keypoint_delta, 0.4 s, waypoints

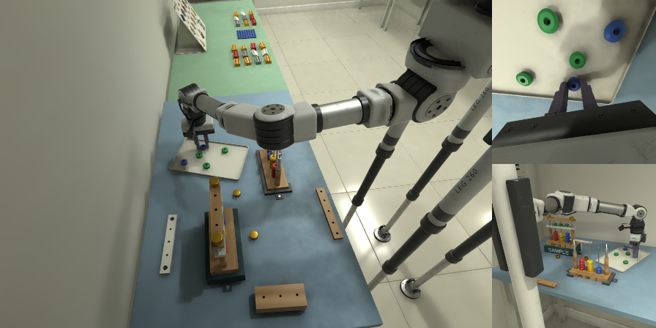R -191 700 726, 1 100 2, -99 1 -12, 24. Base. Camera 1521, -3 75 67, 100 4 0

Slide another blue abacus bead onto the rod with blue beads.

R512463493497499499505499500 B500500500
